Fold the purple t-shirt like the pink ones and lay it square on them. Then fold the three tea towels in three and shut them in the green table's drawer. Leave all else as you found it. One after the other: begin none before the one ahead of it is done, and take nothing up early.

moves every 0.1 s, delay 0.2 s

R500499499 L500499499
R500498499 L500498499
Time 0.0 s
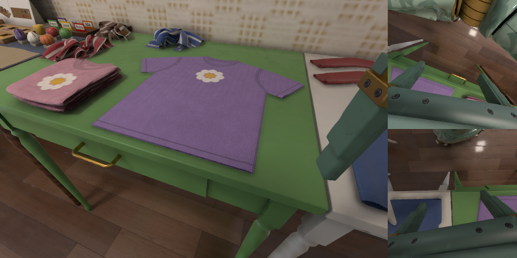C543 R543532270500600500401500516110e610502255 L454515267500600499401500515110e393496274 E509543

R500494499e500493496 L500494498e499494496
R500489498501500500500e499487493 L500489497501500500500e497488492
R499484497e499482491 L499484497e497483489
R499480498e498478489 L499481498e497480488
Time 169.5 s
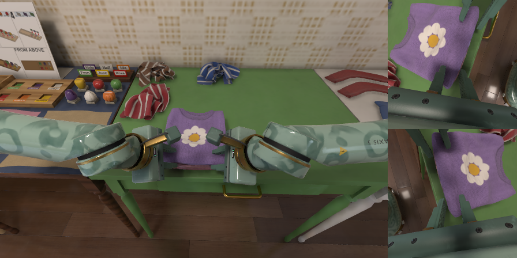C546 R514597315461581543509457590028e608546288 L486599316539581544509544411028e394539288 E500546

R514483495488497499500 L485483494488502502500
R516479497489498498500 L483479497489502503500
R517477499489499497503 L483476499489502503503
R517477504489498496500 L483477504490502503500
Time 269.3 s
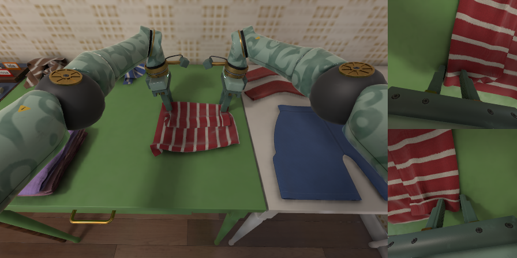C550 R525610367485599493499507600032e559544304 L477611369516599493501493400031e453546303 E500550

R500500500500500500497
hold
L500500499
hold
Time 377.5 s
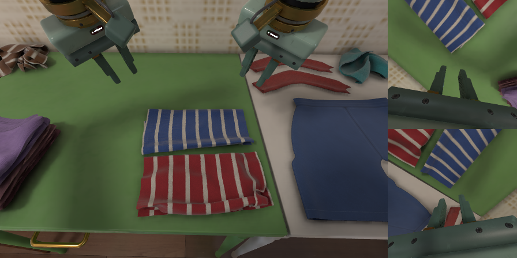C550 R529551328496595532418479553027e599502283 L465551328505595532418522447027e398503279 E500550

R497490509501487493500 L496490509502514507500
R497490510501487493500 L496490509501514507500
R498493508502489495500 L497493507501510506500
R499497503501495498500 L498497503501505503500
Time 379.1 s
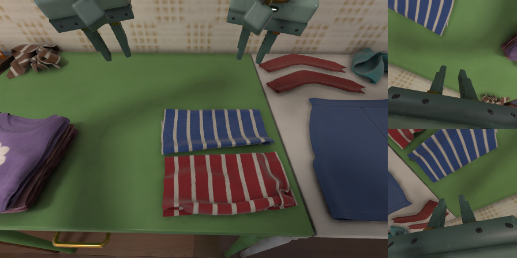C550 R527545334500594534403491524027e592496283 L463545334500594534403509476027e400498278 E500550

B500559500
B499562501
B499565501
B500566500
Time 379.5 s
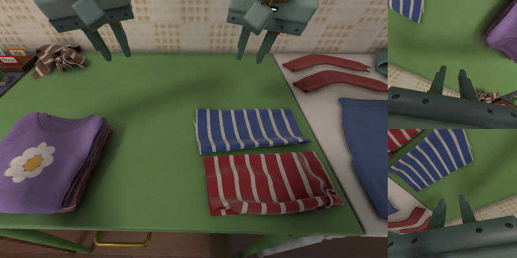C550 R527545334500594534403491524027e592496283 L463545334500594534403509476027e400498278 E500550

B500566500
B499566500
B499566500
B499565500
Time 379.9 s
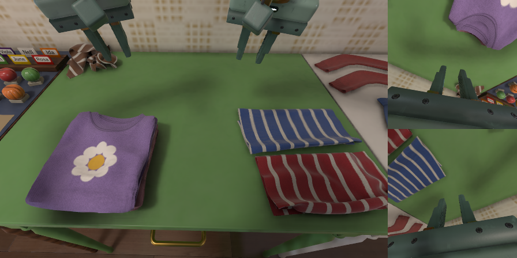C550 R527545334500594534403491524027e593496283 L463545334500594534403509476027e401498278 E500550

B500561501
B500558501
B499552500
B499548500
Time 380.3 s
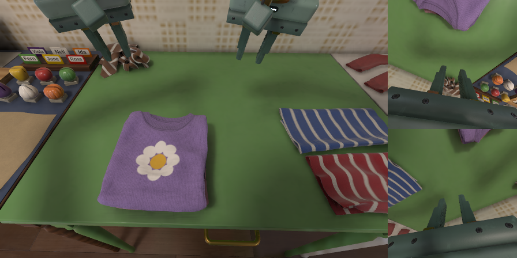C550 R527545334500594534403491524027e592496283 L463545334500594534403509476027e400498279 E500550

B500542500
B500536500
B500529500
B500522501
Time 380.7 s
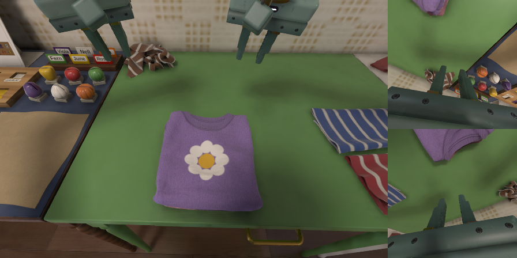C550 R527545334500594534403491524027e593496283 L463545334500594534403509476027e401498279 E500550

B500514500
B500506500
hold
hold
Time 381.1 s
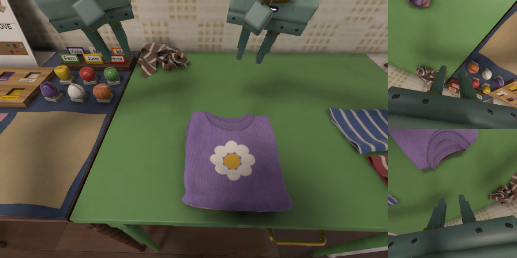C550 R527545334500594534403491524027e592496283 L463545334500594534403509476027e400498279 E500550

hold
hold
R494503507501498500500 L501505513502502500500
R488506515503496501500 L502511527505505500500
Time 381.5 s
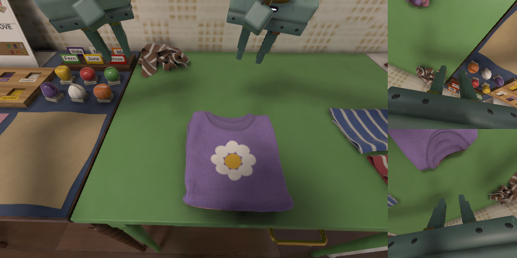C550 R527545334500594534403491524027e592496283 L463545334500594534403509476027e400498278 E500550

R486509519503496501500 L501515532505506500500
R485509519503496502500 L502514532505505500500
R485509519504496502500 L503513530505505501500
R485509520504497502500 L503515530505505501500
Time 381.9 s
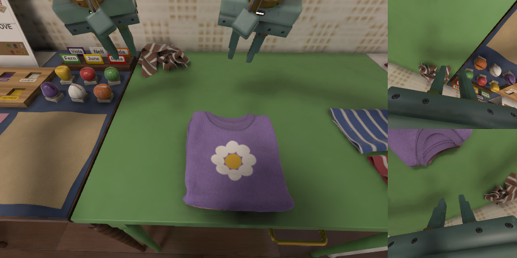C550 R524547339498593536403490520027e589498286 L463549342502593538402510481027e402501282 E500550

R484510521504497503500 L502516530505505501500
R483511521504497503500 L502517530505504502500
R484511521504497503500 L503517529504504502500
R484512522504498504500 L504518528504504502500
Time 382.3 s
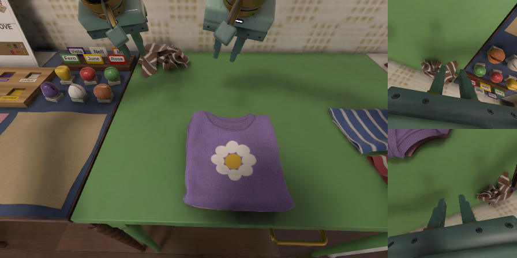C550 R516552349493591541402486514027e584503291 L464556357504590544401509489027e406507287 E500550

R483513523504498505500 L503518528504504502500
R483513521503498505500 L503517526503504502500
R490507512502499503500 L503510515
L501503504
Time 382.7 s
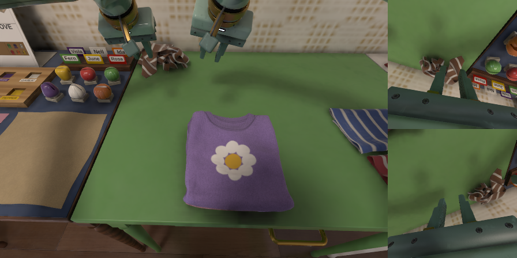C550 R509558359486588545403480510027e578509295 L465565370503587548400506496027e412513292 E500550

R500498499 L500499499501500500500
hold
R502499499 L499501501500500500503
R510496496499500499500 L494510508498498501500
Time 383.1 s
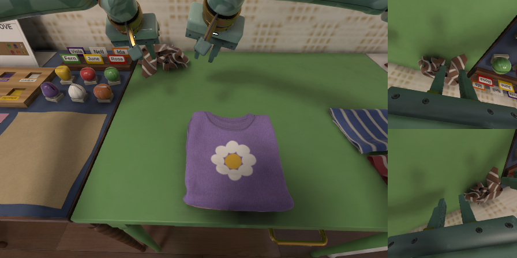C550 R506560362483587547403477508027e576512297 L465567374503587550400505498027e414515294 E500550

R519492492 L489518516496496502500
R523491490498500499500 L487522519495496503500
R522492491498500498500 L488521517495497502500
R519492492498500498500 L491518513496497501500
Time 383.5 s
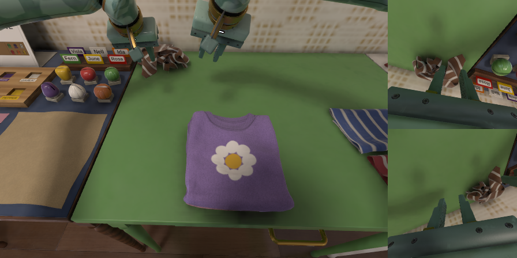C550 R510558361484587546403478509027e580511295 L463572377501588547400504495030e417518296 E500550

R517493493 L493516511497497501503
R517493494500501498500 L496514508498498501500
R515494495500501498500 L497512505499498500500
R513494495 L497510504499498500500
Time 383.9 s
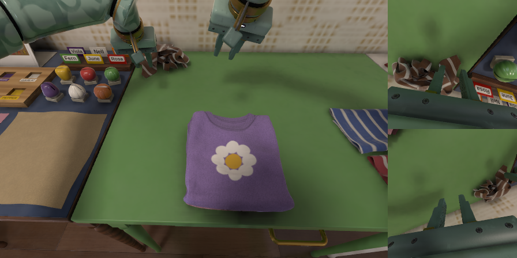C550 R519555357486589544402480509027e587508292 L458581384496591541401501490033e425524299 E500550

R513494495500500499500 L498511504
R512495496 L500509503499499500500
R510495497500500499500 L499507502
R509495497500501499500 L499506501499499500500
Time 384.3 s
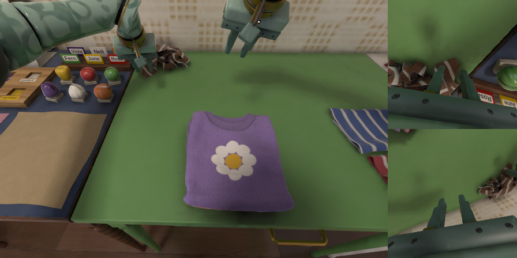C550 R525553356488589544402482510027e591506289 L457586386495592539401500488033e428528300 E500550

R508496498500501499500 L499504501
L500502500
hold
hold
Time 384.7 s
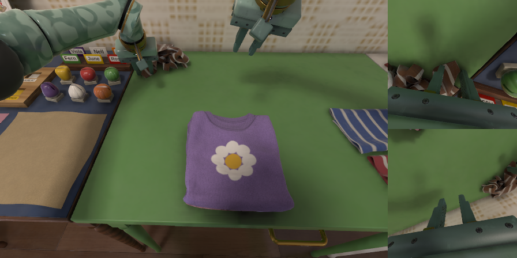C550 R530551355490589544402483510027e594505287 L457589387495593537401500486033e431530301 E500550

R500500499
L500500499500500500495
hold
L499501500
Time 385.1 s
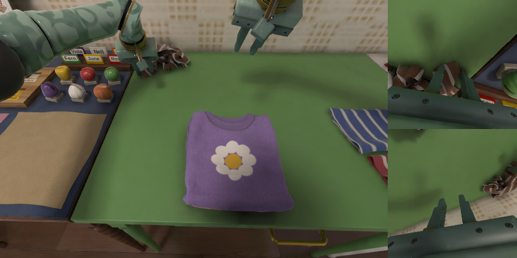C550 R530551355490589544402484511027e594505287 L457589387495593537401500486033e431530301 E500550

L499501500500500500495
L500501499
hold
hold
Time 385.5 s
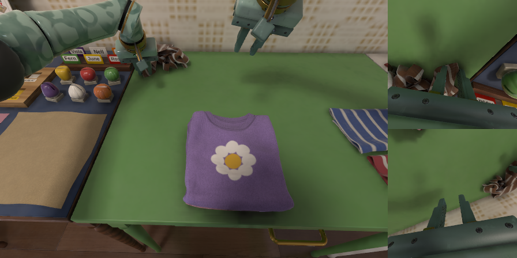C550 R530551355490589544402483511027e594505288 L457589387495593537401500486023e431530301 E500550

L500501499500500500495
hold
hold
hold
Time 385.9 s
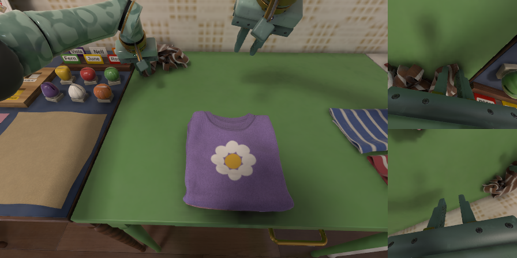C550 R530551355490589544402483511027e594506288 L457589387495593538401500486018e430530301 E500550

L499501500499500501495
hold
L500501499500500500500
hold
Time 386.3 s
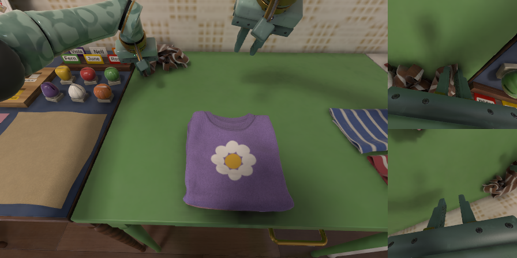C550 R530551355490589544402484511027e594506288 L457589387495593537401500486013e431530301 E500550

L500501499500500500496
hold
hold
hold
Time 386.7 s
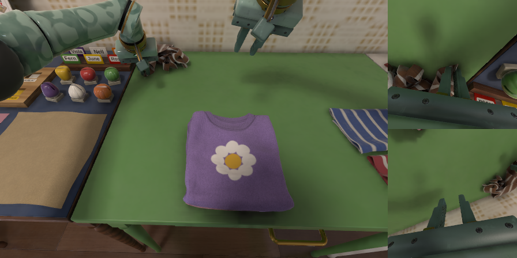C550 R530551355490589544402484511027e594505288 L457589387495593537401500486008e431530301 E500550

L500501500500500500497
hold
L500501499500500500504
hold
L499501500500500500495
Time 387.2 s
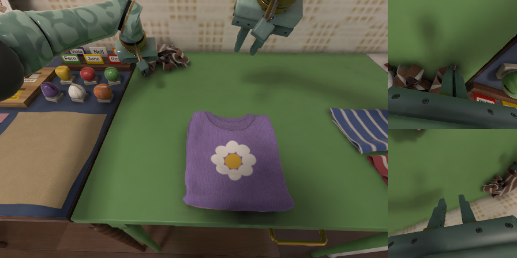C550 R530551355490589544402484511027e594505288 L457589387495593537401500486003e431530301 E500550

hold
L500501499
hold
hold
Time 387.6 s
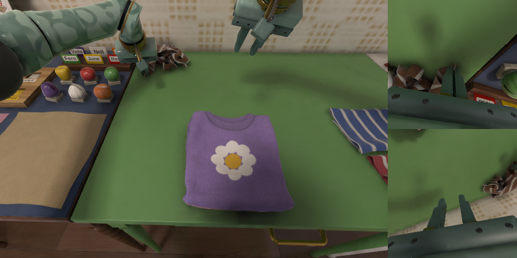C550 R530551355490589544402483511027e594505288 L457589387495593538401500486002e430530301 E500550

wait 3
R502499499 L502495499500500499500
R505499498499500500500 L503488498501501498500
R507498497 L505483497501501497500
R508498497 L507482495501500497500
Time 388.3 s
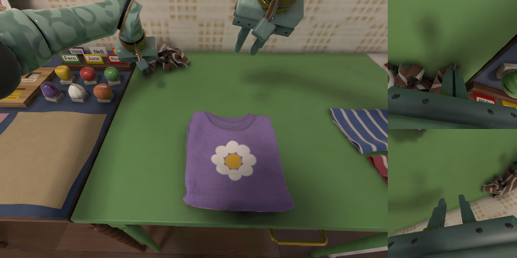C550 R531551354490589544402484511027e595505287 L457588387496593538401501486002e430530300 E500550

R509499497499500500500 L508482494501500498500
R509499497 L509480495
R509498497499500499500 L511479494
R510498497 L513478492
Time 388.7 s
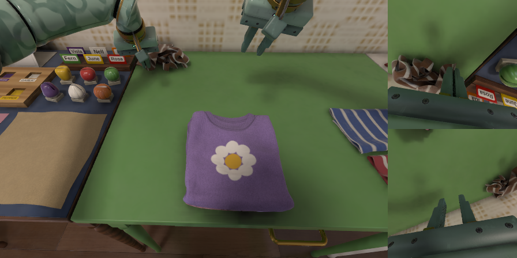C550 R534551354490590543402484511027e597505286 L460580385499592539401505487002e427525299 E500550

R511498498499501500500 L515477490499500499500
R512498497498501500500 L516476489
R513499497498502500500 L519475487
R514499497499502500500 L520474486500499500500
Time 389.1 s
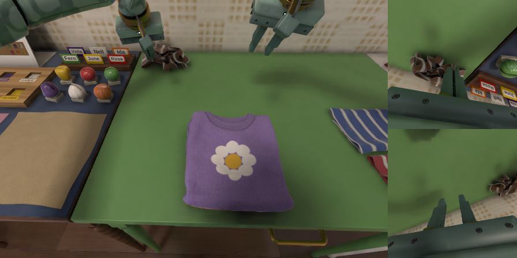C550 R539550353491591541402484512027e600505284 L466571382500592539401506487002e429520299 E500550

R515498497499502500500 L522473486499498500500
R515498497498502500500 L522473486
R515499496498503499500 L522473485499499499500
R516500496498503499500 L522473485
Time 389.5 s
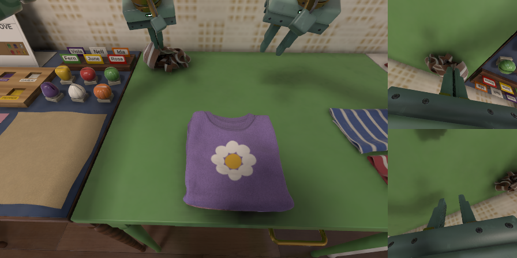C550 R545550352492592539402485515027e603506282 L475560377500593538401506485002e432512297 E500550

R516499496498503500500 L523473485
R517499496498503500500 L523473485499499500500
R518499495498503500500 L524474484
R518499495498504501500 L525474483499499499500
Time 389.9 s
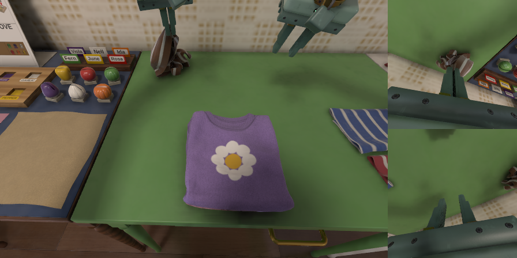C550 R552550350494593537403486520027e607506279 L485548370500593537402507484002e438505295 E500550

R520500495497505501500 L525473483499499499500
R520500495497505500500 L525473483498499500500
R521499495497505500500 L526473482498499500500
R520499494498505500500 L526474483499499499500
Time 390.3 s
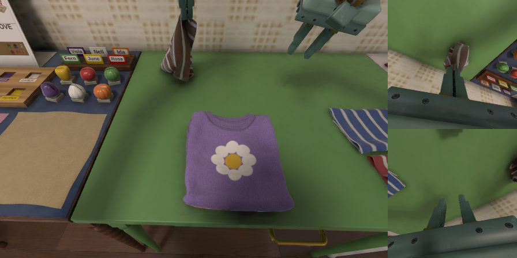C550 R561550349495594533405486526027e611506276 L496536364500593536402507482002e447499292 E500550

R512499496499503500500 L516484489
L505495496
R500500500
hold
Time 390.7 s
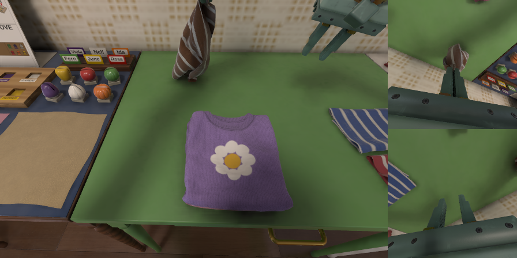C550 R567550347497595531406486532027e614507274 L505527358500594534402507481002e458496288 E500550

hold
hold
hold
hold
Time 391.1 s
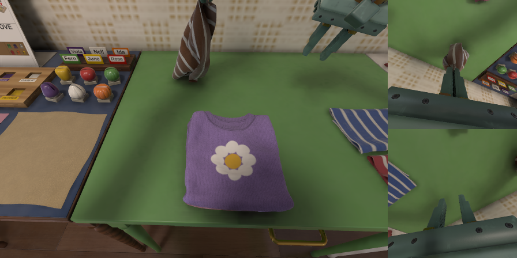C550 R567550347497595531406486532027e614507273 L505527358500594534402507481002e458496288 E500550

hold
hold
hold
R501502492500503501504 L493488494501498500500
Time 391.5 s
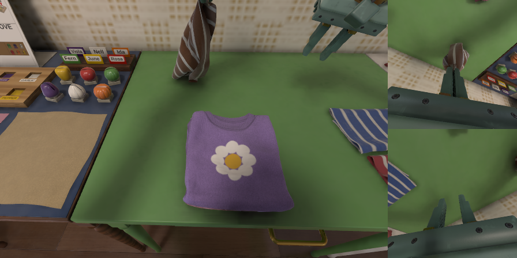C550 R567550347497595531406486532027e614507273 L505528358500594534402507481002e458496288 E500550

R502505485500505502507 L487476488502496499500
R502505481500505502500 L485470485503495498500
R502506482500505502503 L486472486503496498500
R503507483499505502500 L486474487503496498500
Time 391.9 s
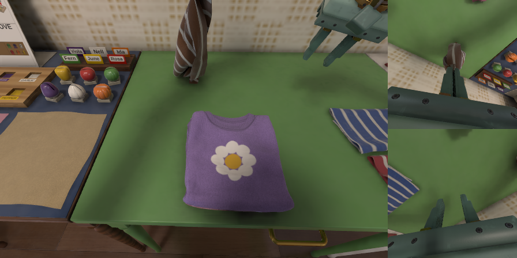C550 R568552343497595531408485536034e616508271 L501521355500593537403509477002e454492286 E500550

R503507483499506501503 L486473486502496498500
R503506482500506501500 L485472486502496499500
R502505483500505502500 L486475487503496499500
R501503490 L492485492502497499500
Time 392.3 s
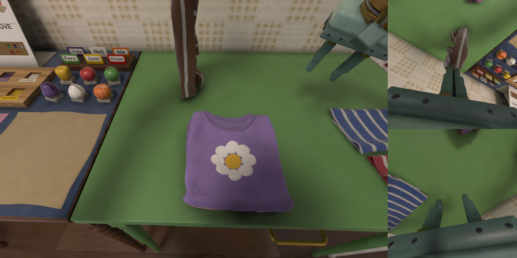C550 R569555336497595531412483544040e621510267 L495509350500591540405513472002e446484281 E500550

L497494497
hold
hold
hold
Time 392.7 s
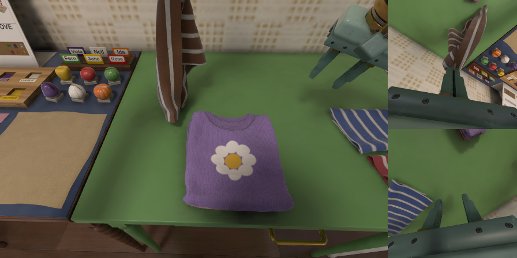C550 R570556332497595531414481547040e623512264 L492504347500591542406514469002e443481278 E500550

R500498499
R500495499e500498499 L500495498e501497499
R500488498e500494498 L500488497e503490496
R500480497501500500500e499487497 L500480496501500500500e505483492
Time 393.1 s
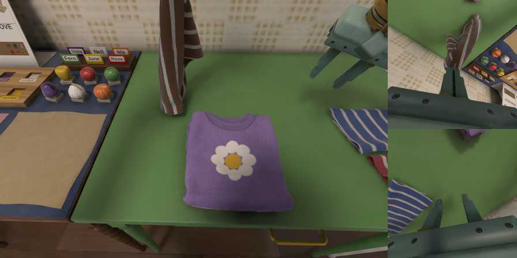C550 R570556332497595531414482547040e623512264 L492504347500591542406514469002e443481278 E500550

R500476497e497483497 L500475497e508480491
R500472499e496480497 L500472498e512479491
R500474500e496479497 L500474500e512480491
R500478499e496479497 L500477499e510482493
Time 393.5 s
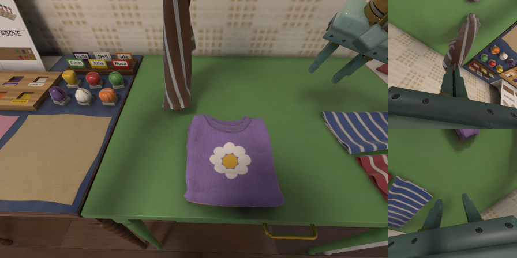C550 R570554336496595532414481547040e623514268 L492502350500590543406514469002e445482280 E500550

R500480499e497481497 L500480500e508484494
R499478500e496479497 L500479500e510483494
R499479500e496479497 L500479500e511484494
R500479500e496480497 L500479500e512485494
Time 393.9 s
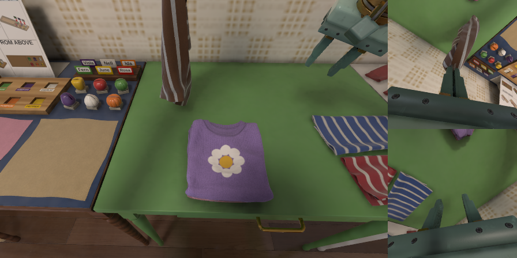C550 R570554341496595532414481547040e621515271 L492502356500590543406514469002e450484282 E500550

R500481499e497481497 L501480500e512486495
R500481499e497481497 L500481501e513487496
R500479500e496479497 L500479501e518489496
R500481501e496481498 L500482501e520492496
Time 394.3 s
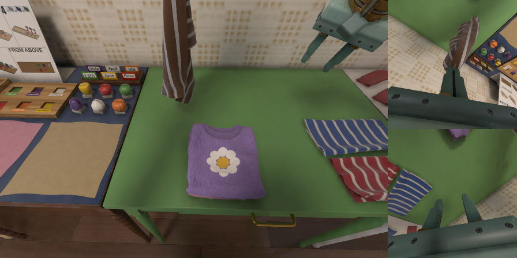C550 R570555346497595531414481547040e619516275 L492502361500590543406514469002e456486284 E500550

R500487501e497485499 L500488502500500500500e514493498
R500494501499500500500e498491500 Le505493499
R500499500 L500499501e502496501
Le502500501
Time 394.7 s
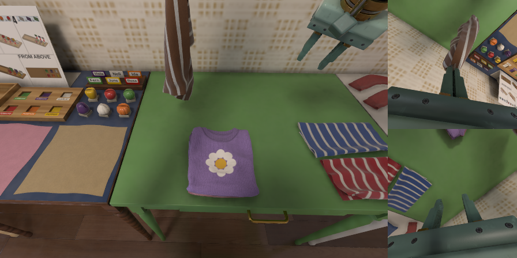C550 R570557351496595531414481547040e618516278 L492504365500590543406514469002e463491286 E500550

hold
hold
hold
hold
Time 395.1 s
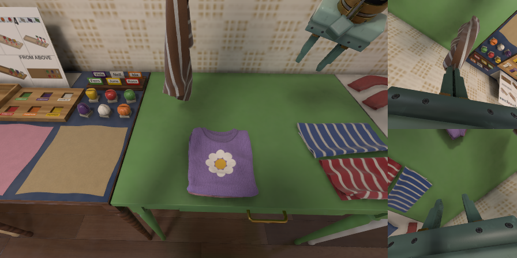C550 R570558351496595531414482547040e617516278 L492505366500590543406514469002e463491286 E500550

B500497500
B500490500
B499481500
B499472499
